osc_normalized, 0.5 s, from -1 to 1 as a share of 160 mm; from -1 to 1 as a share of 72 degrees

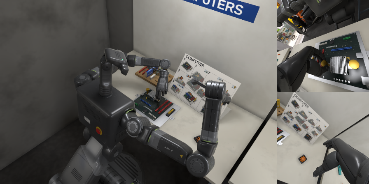R 341 -445 334, 0 0 -100, 100 0 0, 96, tips 15 -12 123, 21 106 124, 4 106 125, -13 107 122, -28 104 102. L 441 -47 67, 1 -1 -100, 86 50 1, 17, tips 20 -32 124, 23 -64 125, 6 -63 124, -10 -43 56, -22 -41 51. Base. Camera -424 -666 1110, 53 49 -69, 69 -72 1

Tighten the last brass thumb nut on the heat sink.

[-0.002, -0.004, -0.001, 0.000, 0.000, 0.000, -1.00, 0.000, 0.000, 0.000, 0.000, 0.000, 0.000, 0.000, 0.000, 0.000, 0.000, 0.000, 0.000, 0.000, 0.000, 0.000, -0.002, -0.001, 0.002, 0.003, 0.001, -0.612, 0.99, 0.007, 0.001, -0.001, 0.000, 0.013, -0.004, -0.002, -0.007, 0.006, 0.000, 0.000, 0.000, 0.000, 0.000, 0.000, 0.001, -0.001, -0.001]
